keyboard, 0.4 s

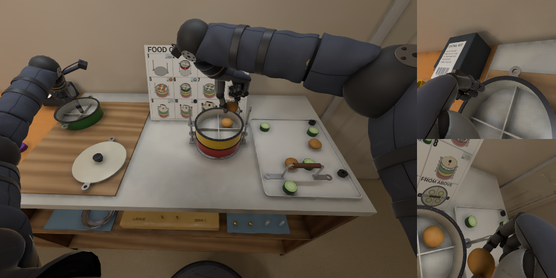R 69 316 423, 15 98 -16, 71 0 70, 20, tips 15 22 124, 15 69 125, 7 45 63, -10 43 56, -22 42 51. L -560 442 598, 0 100 0, 70 0 -72, 96, tips 15 15 121, 21 -109 122, 4 -109 124, -12 -110 120, -28 -107 100. Base. Head 12 48. Camera 1382, 0 74 67, 100 0 0

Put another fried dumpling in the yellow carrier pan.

R> a1 f1 w1 x3 thumb 0 -5 1 index -1 6 1 middle 0 -1 4 ring 0 -1 4 little 0 -1 2
